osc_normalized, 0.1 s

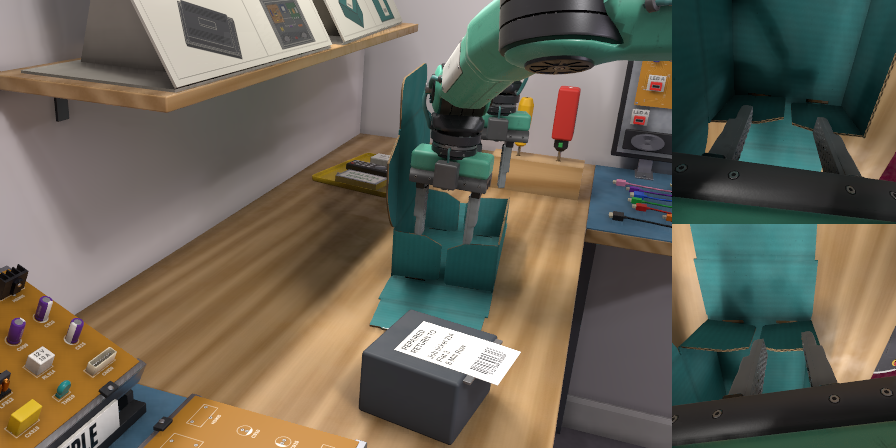R 500 -317 103, 0 5 -100, -99 -12 -1, 36. L 559 -85 87, 2 0 -100, -99 15 -2, 62. Base. Camera 525 917 468, 18 -92 -36, -98 -21 5

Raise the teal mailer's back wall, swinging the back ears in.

[0.006, -0.097, -0.018, -0.008, -0.010, 0.191, 0.95, 0.000, 0.000, 0.000, 0.000, 0.000, 0.000, -0.16, 0.000, 0.000, 0.000]
